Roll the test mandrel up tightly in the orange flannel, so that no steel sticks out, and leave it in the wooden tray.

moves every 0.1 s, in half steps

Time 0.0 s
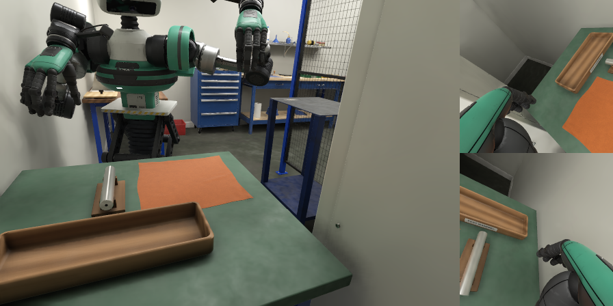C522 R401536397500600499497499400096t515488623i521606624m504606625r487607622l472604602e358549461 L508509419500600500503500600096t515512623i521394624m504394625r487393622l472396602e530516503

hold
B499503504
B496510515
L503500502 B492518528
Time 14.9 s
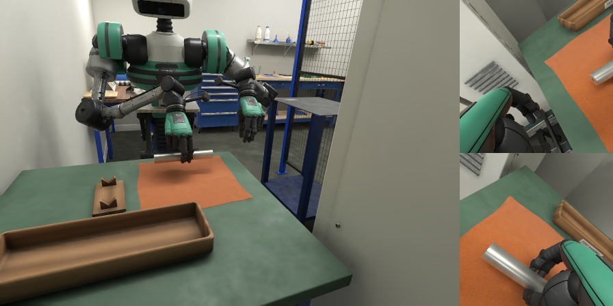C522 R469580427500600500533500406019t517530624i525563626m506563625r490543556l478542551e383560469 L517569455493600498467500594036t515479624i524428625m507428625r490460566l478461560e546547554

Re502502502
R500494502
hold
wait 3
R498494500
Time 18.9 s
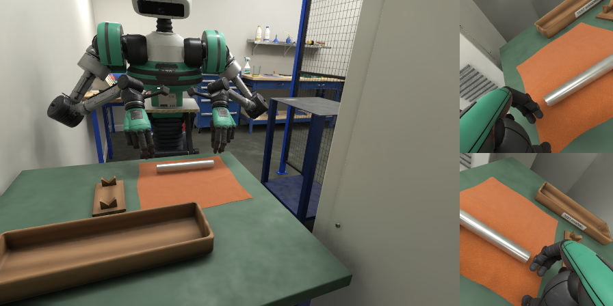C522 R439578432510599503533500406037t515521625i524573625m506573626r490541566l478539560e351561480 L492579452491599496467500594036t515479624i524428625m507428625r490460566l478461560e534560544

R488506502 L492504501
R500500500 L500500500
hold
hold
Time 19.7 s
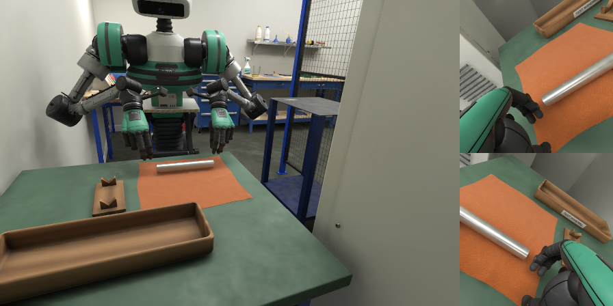C522 R437579432509600503533500406037t515521625i524573625m506573626r490541566l478539560e349561481 L491579452490599497467500594036t515479624i524428625m507428625r490460566l478461560e534560544

hold
hold
R500516500498500498500 L502516502496500499500
R500530500494500497500 L503530505494498497500
R500530500 L501530504
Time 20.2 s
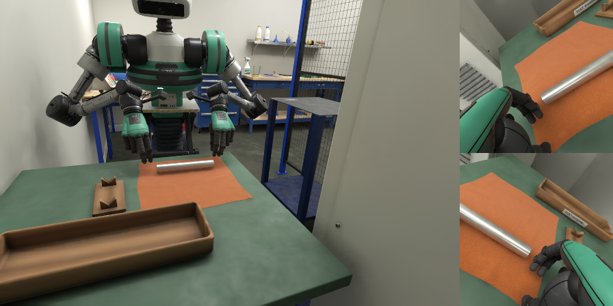C522 R437582432510599502533499406037t515521625i524573625m506573626r490541566l478539560e347561483 L492582453491599495467502594036t515479624i524428625m507428625r490460566l478461560e534560547

R500524500 L500524502498500500500
R500520500498500498500 L500520500498500500500
R500516500 L502514500
R500508500500500500500 L500508500
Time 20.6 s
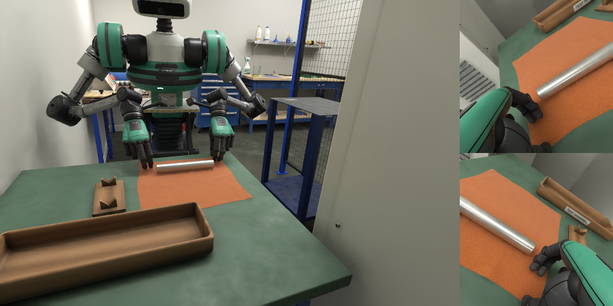C522 R437587432511599500533496406037t515521624i524573625m506573626r490541566l478539560e346562485 L492587453491599493466504594036t515479624i524428625m507428625r490460566l478461560e534560549

R500504502
hold
hold
R500504498t500505500i500496500m500494500 L502504498t500495500i500505500m500505500
R503504496 L503506496
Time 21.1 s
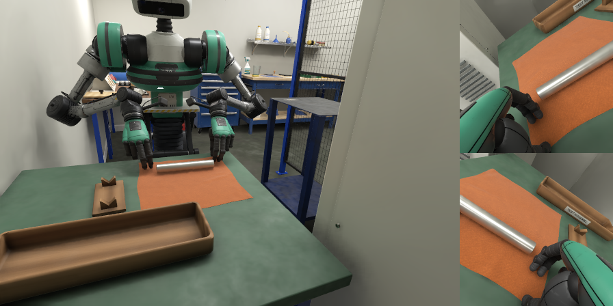C522 R437587432511599500533496406035t515522624i524572625m506572626r490541566l478539560e346562485 L492587453491599493466503594034t515478624i524429625m507429625r490460566l478461560e533560549

R503504494i500496500 L503506492i500505500m500505500
R503504492t500504500i500496500m500495500 L503506492t500495500i500505500m500505500
R503504492t500504500i500496500m500495500 L503506492i500505500m500505500
R501504492t500504500i500496500m500495500 L503506492t500495500i500505500m500505500
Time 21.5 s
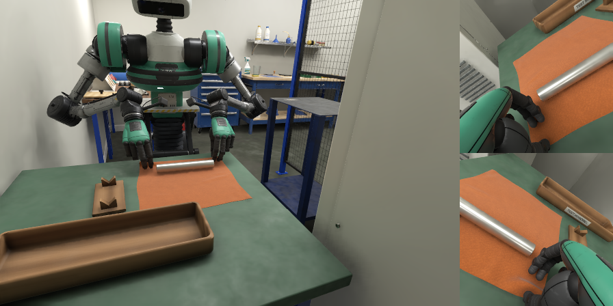C522 R438587431511599500533497406023t515528624i524566625m506564625r490541566l478539560e347562484 L492587452491599493466503594023t515474624i524436626m507436625r490460566l478461560e533561548

R501504492t500504500i500496500m500495500 L503506492t500495500i500505500m500505500
R503504492t500504500i500496500m500495500 L503506492t500495500i500506500m500505500
R503504492t499504500i500496500m500495500 L503506492t500495500i500506500m500505500
R503504494t499504500i500496500m500495500 L503506492t500495500i500506500m500505500
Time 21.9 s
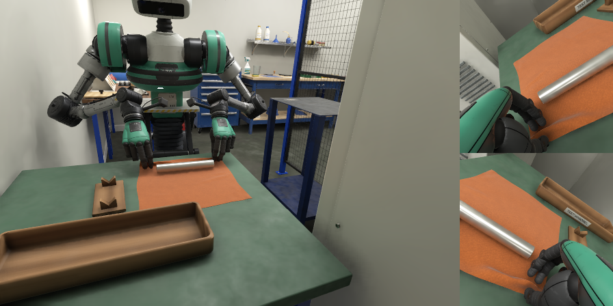C522 R438587429511599500533497406014t516532624i524562625m506559625r490541566l478539560e348562484 L493587450491599493466503594013t515469625i524442626m507442625r490460566l478461560e533561547

R501504496t500505500i500496500m500495500 Lt499495500i500506500m500505500
Rt500505500i500495500m500495500 Lt499495500i500506500m500505500
Rt500505500i500495500m500496500 Lt499495500i500507499m500505500
R500502500t500505500i500495500m500496500 L500504500t500495500m500505501
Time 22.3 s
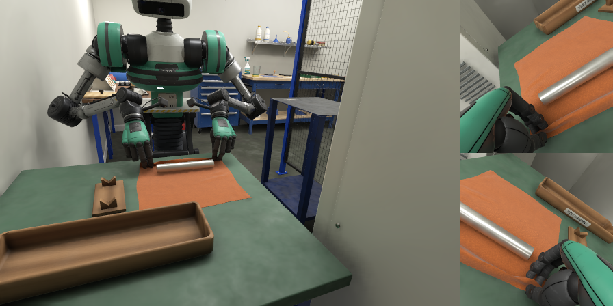C522 R438587429511599500533496406001t515538625i524555625m506552625r490541566l478539560e348562483 L493587449491599493466504594000t515463625i524450626m507449625r490460566l478461560e533561547

R500492500t500505500i499495500m500496500e499494492 L500494500t500494500m500505501
R500480498t500506500i499495500m500495500 L500482498t500492499
R503470492t500507499i500494499 L503470492t500493498i499503499m499503498
R506464487 L506464487t501487496i498505498m499506496r500500498l501500499
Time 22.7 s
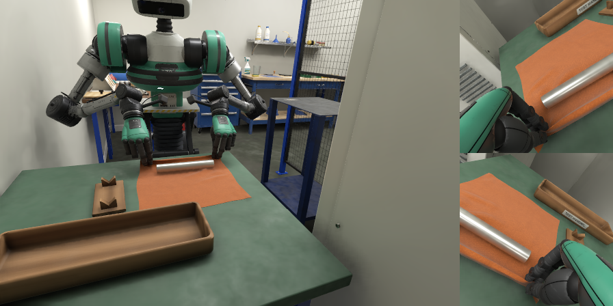C522 R439583428511599500533497406000t515539626i524551626m507551627r490541566l478539560e349561481 L493584449491599493466504594000t515463626i524452625m507450627r490460566l478461560e533561545

R507464479t500510496i499495498m499494497r500500499l501500499 L507466481t501482494i497507497m499509495r500500497l501500497
R509470475t501516495i497494498m499492496r500500497l501500497 L509470475t502480493i497509497m499510495
R506482483t501520493i496492497m499490495 L506482483r500500497l501500497
Rm499490495r500500497l501500497 L503494494t501481493r500500497
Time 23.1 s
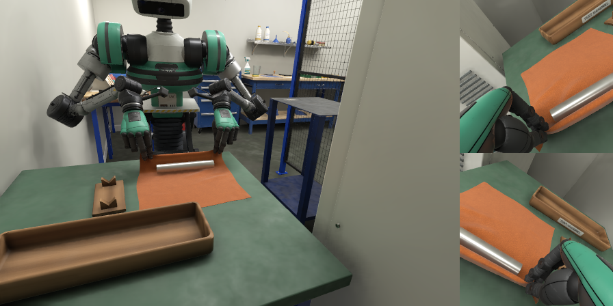C522 R440577424511599501533497406000t515539626i524550626m507550627r490541564l479539558e352560477 L495578445491599493466503594000t516462626i525452625m509451627r490460564l479461557e533560539

Rt501520493r500500497l501500497 Ll501499498
Lr500500497l500500498
Rr500500497l500500498 Ll500500498
R500500498l500500498 Lr500499497l500500498
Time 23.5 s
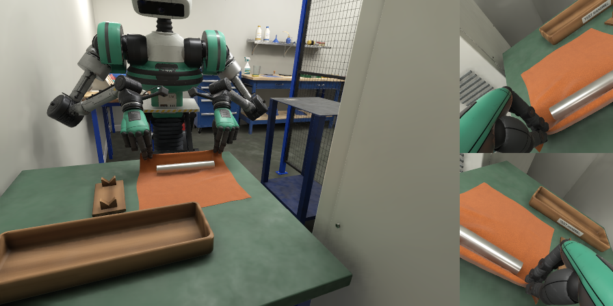C522 R440577424511599500533497406000t516539626i523550626m508550627r490540561l479539555e352560477 L495578445491599493466504594000t516462626i525453625m508451627r490460560l479461554e533560539

Rr500501497l500500498 Lr500499497l500499498
Rr500501497l500501498
L500498500r500499498l500499499
Rr500501498l500501499 Ll500499499
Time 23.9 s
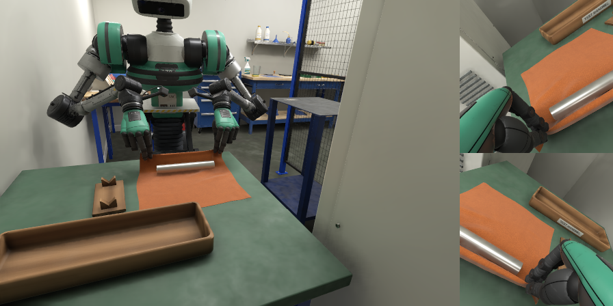C522 R440577424511599500533497406000t516539626i523550626m508550627r490541557l479540552e353560477 L495578444491599493466503594000t516462626i525453625m508451627r490459557l478460552e533560539

Rl500501499 Lr500499499l500499499
Rr499501499 Lr500498499
Rr499501499l500501499
R503498490 L503498490e505494493
R509494475 L512494473
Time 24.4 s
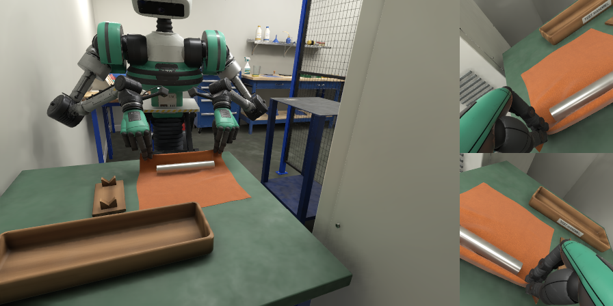C522 R440577423511599501533497406000t516539626i523550626m508550627r490542556l478541551e353560476 L495578444491599493466503594000t516462626i525453625m508451627r490457556l478459551e533560539

R513492461r500501500 L518494460
R514496457 L516496458
R513500461 L513498461
R512502467 L513500465
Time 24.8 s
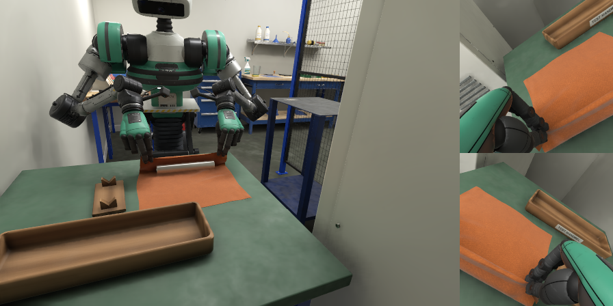C522 R443576414511599501533497406000t516539626i523550626m508550627r490543556l478542550e358559472 L498577435491599494466503594000t516462626i525453625m508451627r490457556l478459551e532559532

R512504469 L512504467
R510508469 L512508467
R509512475 L512512471
R506518483 L507518481
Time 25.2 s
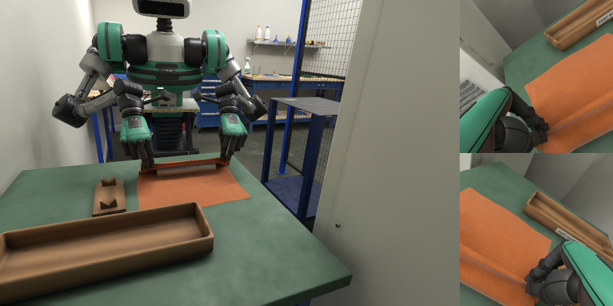C522 R446578408511599501533497406000t516539626i523550626m508550627r490543556l478542550e362558470 L501578428491599494466503594000t516462626i525453625m508451627r490457556l478459551e531559528

R501522490 L503522490
R500524500 L500524498
R497522506 L499522506
R497520510 L497520510
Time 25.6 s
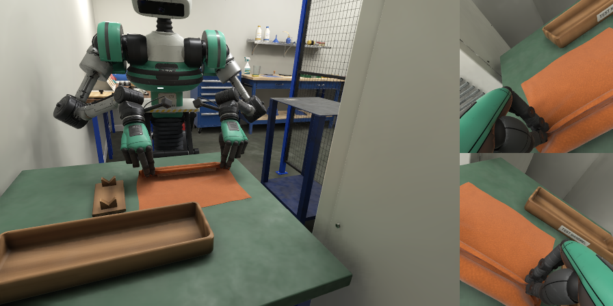C522 R446582407511599501533497406000t516539626i523550626m508550627r490543556l478542550e362559471 L501583427491599493466503594000t516462626i525453625m508451627r490457556l478459551e530560529

R497514510 L497516510
R497508506
hold
hold
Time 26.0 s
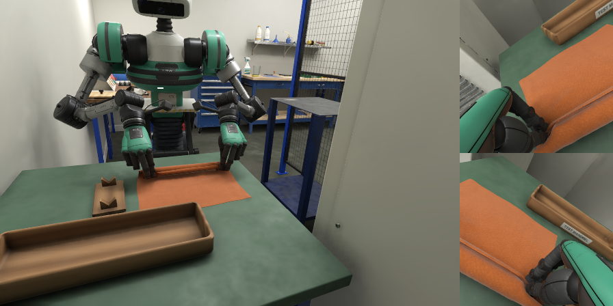C522 R446585408511599500533497406000t516539626i523550626m508550627r490543556l478542550e361560473 L501585428491599493466504594000t516462626i525453625m508451627r490457556l478459551e530561530

hold
R499500496t501518494i499493498m498492496l500500501 L502502498t501482494i497505498m497507496
R501500494t500504497i501505500m499504498r500499502 L503502496t500496497i501492502m498495498r499501502l501501503
R501500492t500485499i501519501m500520499r500498506l501498504 L503502494t499513499i501479502m500479500r500502507
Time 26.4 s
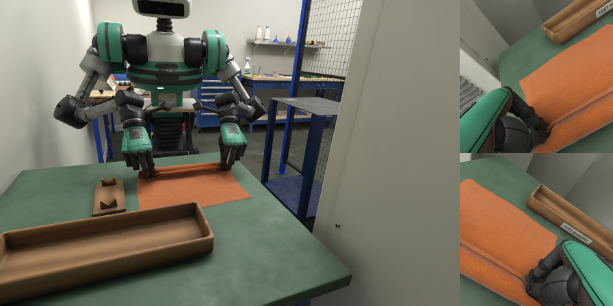C522 R446585408511599500533497406000t515539626i524550626m507551626r490543556l478542551e361560472 L501585428491599493466503594000t515462625i524451625m507450626r490457556l478459551e530561530

R501498492t499476499i500526500m499525499l501498505 L503500492t500522499i500472501m500470500r500502506l501502507
R503494492t499476500i500523499m499522500r500499504 L503494490t500523500m499477500
R503490492t500487500i499513499r500500502 L503488490t500513500i498486498m499490499r500500502
R503480492m500504500r500500502l500500502 L503480490t500504500r500500502l500500502
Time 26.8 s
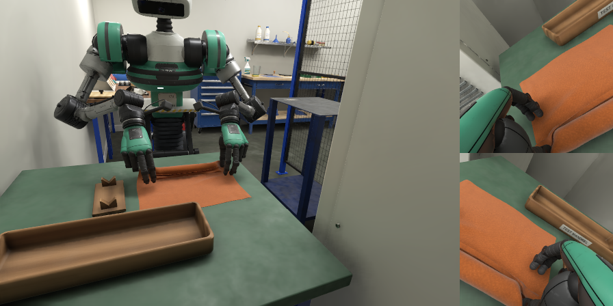C522 R446584406511599501533497406046t515516625i524577626m506577625r490541562l478540556e362560471 L502585426491599493466503594046t515484624i524424626m506422626r490459563l479461558e530560528

R503470490t500499500r500500502 L503470492r500500502
R505458493r500500502l500500502 L503458494r500500502l500500501
R503450492r500500502 L499448494
R498446484l501500502 L486450500494500497500r500501501
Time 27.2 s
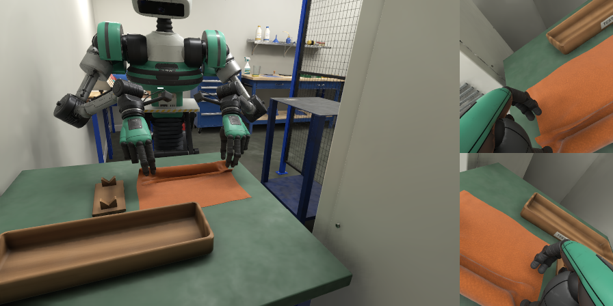C522 R447576404511599500533497406048t515515625i523578626m506578625r490541565l478539558e364557468 L502576424491599493466504594048t515485625i523421625m506422625r490459565l479461559e530559524

R492454473r500499501e504476472 L469460506489500492500r500501501
R488470456502500500500r500499501 L448486515482498487500
R484486441502500498500 L431506519476498485500e483520518
R483494435502500498500 L420516522472500484500
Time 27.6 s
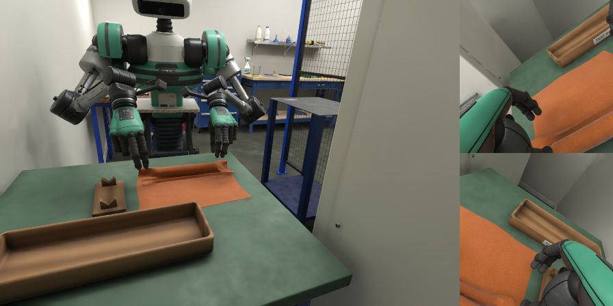C522 R445569395511599502533498406048t515515625i523578626m506578625r490540566l479539560e366552463 L492572426500598480466519592048t515485625i523421625m506422625r490460566l479461559e528561526

R483494435502500498500 L420516522472500484500
R483496435502500498500 L420518522472498484500
R483494435 L420518522472498484500
R483494435502500498500 L420518522472500484500
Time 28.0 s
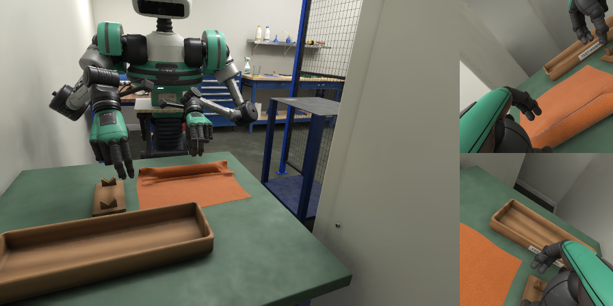C522 R441568381512599504533500406048t515515625i523578626m506578625r490540566l479539560e369548458 L476576430512591460469542585048t515484625i523421625m506422625r490460566l479461559e520567529

R484496439 L427516520474500484500e465520507
R489498464 L454510512483500492500e480510501
R495498489 L485504504494500497500
hold
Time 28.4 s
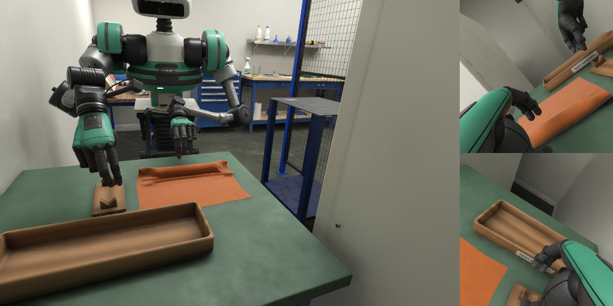C522 R438567372513599505533500406048t515515625i523578626m506578625r490540566l479539560e372544455 L466578432518584449472555579048t515484625i523421625m506422625r490460566l479461559e515570530

hold
hold
hold
Lt504498500i501497500m500499500
Lt530483498i501484499m500487502r500501505l500500501
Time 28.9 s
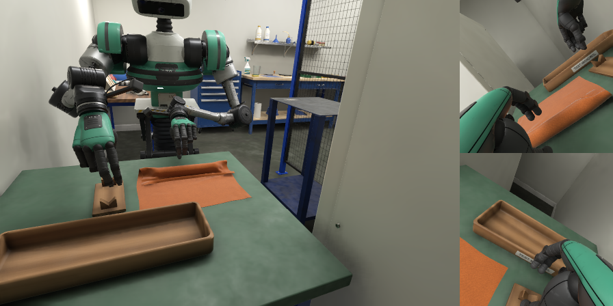C522 R438567372513599505533500406048t515515625i523578626m506578625r490540566l479539560e371544455 L466578432518584449472554579048t516484625i523421625m506422625r490460566l479461559e515570530

Lt549461485i502462492m500461500r498491535l500501513
Lt547441468i502447479m499441487r493448553l493478540
Lt518434456i502455474m498445477r492404529l481435536
Lt487447463i501476481m498471483r495413499l479423512
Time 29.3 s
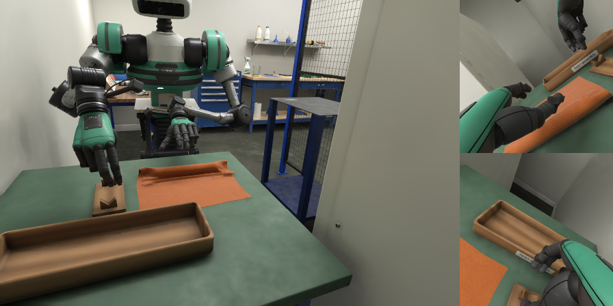C522 R438567372513599505533500406048t515515625i523578626m506578625r490540566l479539560e371544455 L466578432518584449472554579046t575425594i526366607m506362615r484409621l472437601e515570530

Lt487474480m499489491r499452482l487442485
Lt488490494i500497496m500494493l499479487
Lt495497499r500491491l502492493
Lt501502502
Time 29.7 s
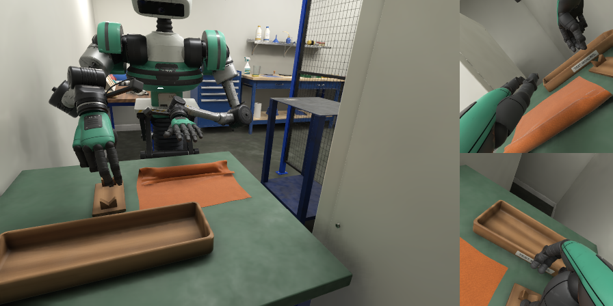C522 R438567372513599505533500406048t515515625i523578626m506578625r490540566l479539560e371544455 L466578432518584449472554579030t557397574i527357597m505348603r483359602l460381588e515570530

Lt501502501r500496495
Lt504502499m500499500
Lt515506497
Lt515506497
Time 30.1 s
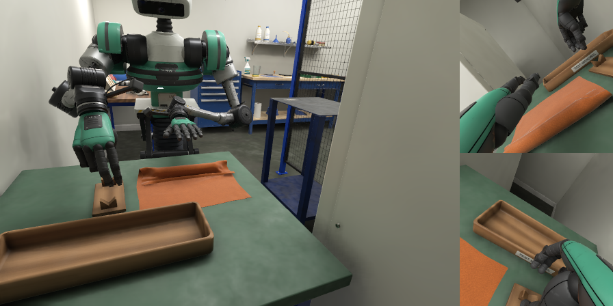C522 R438567372513599505533500406048t515515625i523578626m506578625r490540566l479539560e371544455 L466578432518584449472554579034t563400574i527357597m505346602r483355597l461378586e515570530

Lt514507497
Lt513508497
Lt513508497
Lt513509497
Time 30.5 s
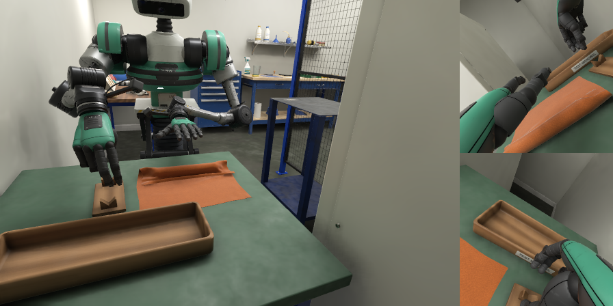C522 R438567372513599505533500406048t515515625i523578626m506578625r490540566l479539560e371544455 L466578432518584449472554579044t582410571i527357596m505346602r483355597l461378586e515570530

Lt512510497
Lt511510497
Lt511511497
Lt510511496
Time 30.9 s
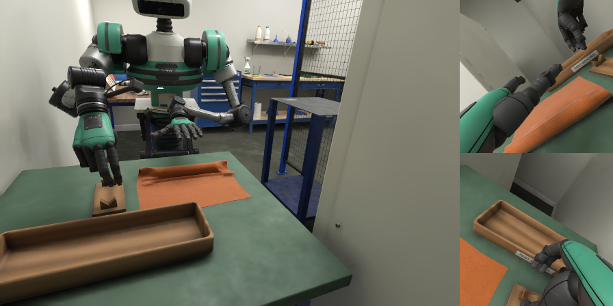C522 R438567372513599505533500406048t515515625i523578626m506578625r490540566l479539560e371544455 L466578432518584449472554579054t594420567i527357596m505346602r483355597l461378586e515570530

Rt500499500i500502500m500499500 Lt509511496
Rt500494501i499509501m499489495 Lt509512495
Rt500484501i495518501m499474480 Lt509513495
Rt500477499i494520499m500469461 Lt508513495
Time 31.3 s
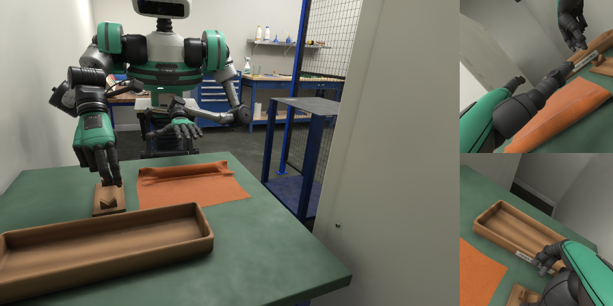C522 R438567372513599505533500406051t515511625i523584627m506570622r490540566l479539560e371544455 L466578432518584449472554579068t606435562i527357596m505346602r483355597l461378586e515570530

Rt500480497i494517496m501480458 Lt508513494
Rm501492472 Lt507514494
Ri498505498m501498491 Lt506514494
Rm500500496 Lt505513494
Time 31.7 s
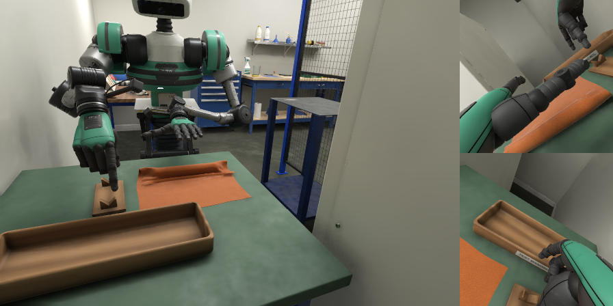C522 R438567372513599505533500406071t515488623i516605624m506543576r490540566l479539560e371544455 L466578432518584449472554579087t617454554i527357596m505346602r483355597l461378586e515570530

Rm500500498 Lt504514493
Lt504514493
Lt503515493
Lt502515493
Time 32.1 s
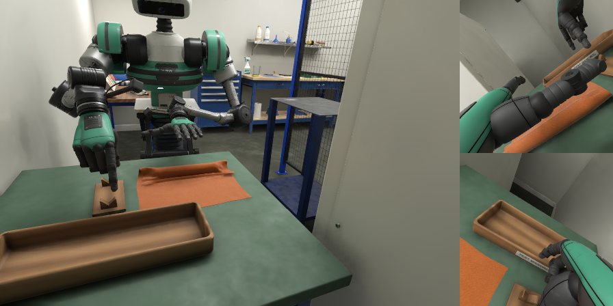C522 R438567372513599505533500406072t515488623i515606623m506543574r490540566l479539560e371544455 L466578432518584449472554579096t622471546i527357596m505346602r483355597l461378586e515570530

Lt501514493
Lt501515493
Lt500512493
Lt500509495
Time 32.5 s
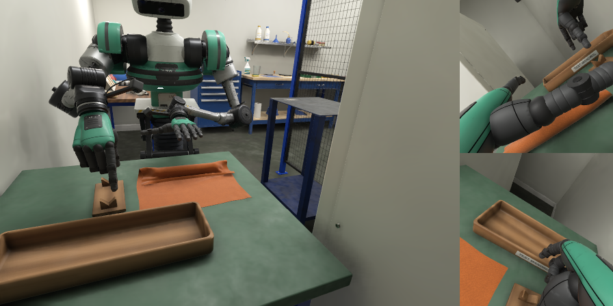C522 R438567372513599505533500406072t515488623i515606623m506543574r490540566l479539560e371544455 L466578432518584449472554579096t623489537i527357596m505346602r483355597l461378586e515570530

Lt499507496
Lt499506497
hold
Lt499504498
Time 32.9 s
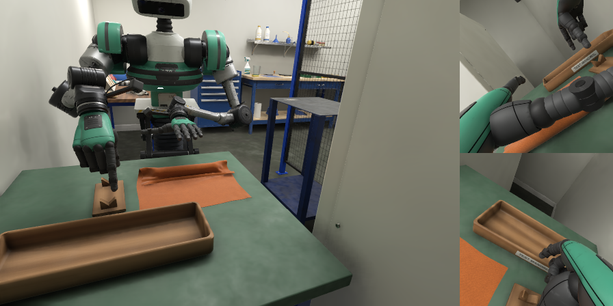C522 R438567372513599505533500406072t515488623i515606623m506543574r490540566l479539560e371544455 L466578432518584449472554579096t622497533i527357596m505346602r483355597l461378586e515570530

hold
hold
Lt500500498
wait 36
L497534510
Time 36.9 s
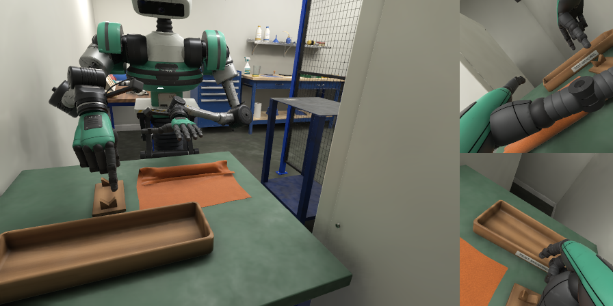C522 R438567372513599505533500406072t515488623i515606623m506543574r490540566l479539560e371544455 L466578432518584449472554579096t622498530i527357596m505346602r483355597l461378586e515570530

L493568519
L491582521
L493578519e501504522
L496566514
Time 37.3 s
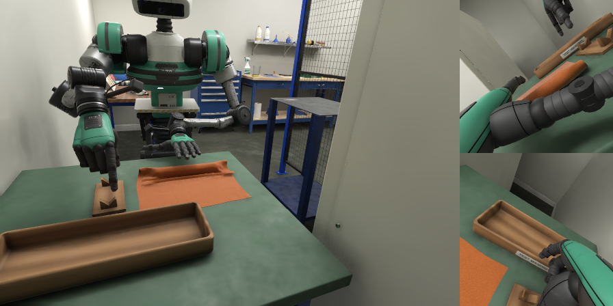C522 R438567372513599505533500406072t515488623i515606623m506543574r490540566l479539560e371544455 L464596437518584449472554579096t622498530i527357596m505346602r483355597l461378586e514571536

L500548498
L511526465
L523508433
L529502417e499490451
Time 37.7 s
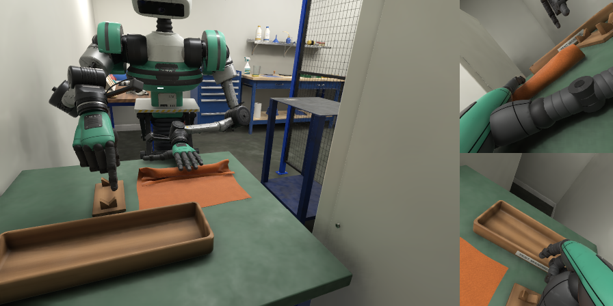C522 R438567373513599504533500406072t515488623i515606623m506543574r490540566l479539560e371544455 L467600429519584448472555579096t622498530i527357596m505346602r483355597l460377584e513571533

L530502415e499488447
L530502415e495486449
L530500415
L530498415
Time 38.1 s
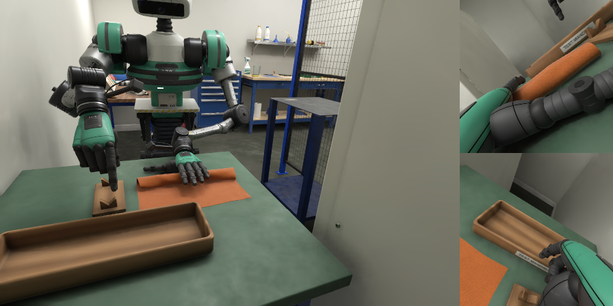C522 R438567372513599504533500406072t515488623i515606623m506543574r490540566l479539560e371544455 L473601411519584449472554579096t622498530i527357596m505346602r483355597l461378586e511568522

R500500500 L529496417
L529496417
L528490425e491476448
L517472466
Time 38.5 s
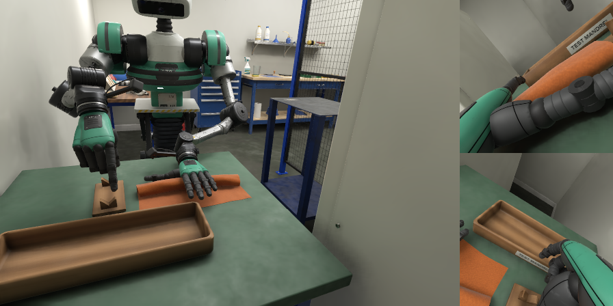C522 R438567372513599505533500406072t515488623i515606623m506543574r490540566l479539560e372544455 L480599392518584449472554579096t622498530i527357596m505346602r483355597l461378586e508564510

L502454512
L492462557
L486484587
L485496597e532516565
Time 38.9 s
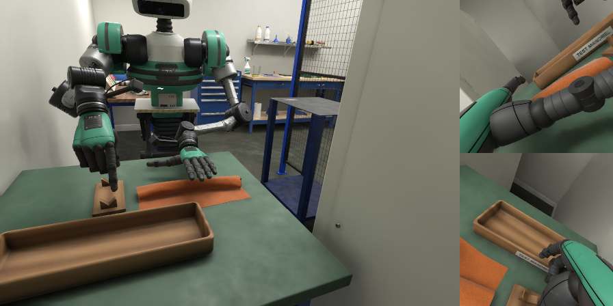C522 R438567372513599505533500406072t515488623i515606623m506543574r490540566l479539560e372544455 L478593405518584449472554579096t622498530i527357596m505346602r483355597l461378586e513566517

L486498591e530510559
L492500557
hold
hold
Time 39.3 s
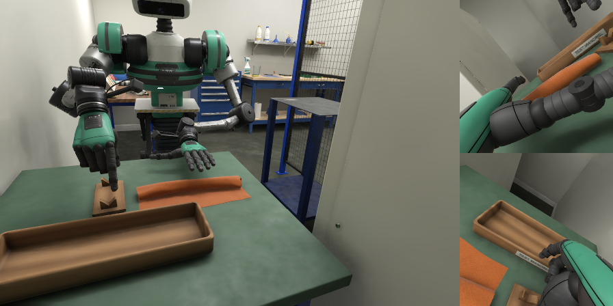C522 R438567372513599505533500406072t515488623i515606623m506543574r490540566l479539560e372544455 L477593415518584448472555579096t622498530i527357596m505346602r483355597l461378586e517567525

L498500500
hold
hold
hold
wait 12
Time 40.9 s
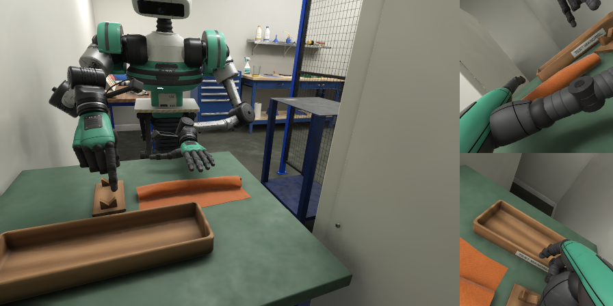C522 R438567372513599505533500406072t515488623i515606623m506543574r490540566l479539560e372544455 L477593415518584449472554579096t622498530i527357596m505346602r483355597l461378586e517567525

L504516501500502500500
L508534503
L506536503
L505528495
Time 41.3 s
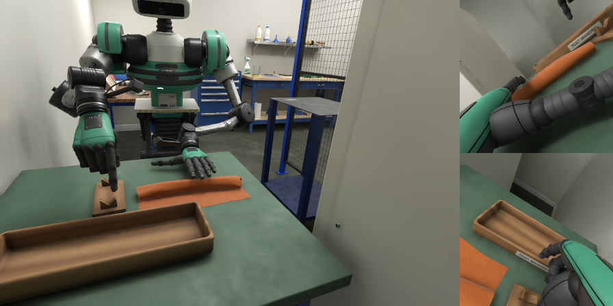C522 R438567372513599505533500406072t515488623i515606623m506543574r490540566l479539560e372544455 L478599415518584449473554579096t622498530i527357596m505346602r483355597l461378586e517568526

L513516461
L524506427
L530502409e486480440
L533502408e485476435
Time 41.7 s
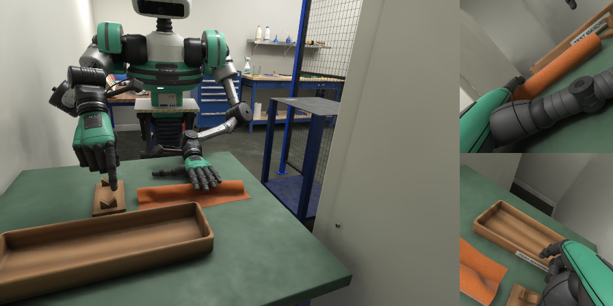C522 R438567372513599504533500406072t515488623i515606623m506543574r490540566l479539560e372544455 L483600400518584448473555579096t622498530i527356596m505346602r483355597l461376584e514566518

L533504408e478474437
L530498415
L519474448
L508446485
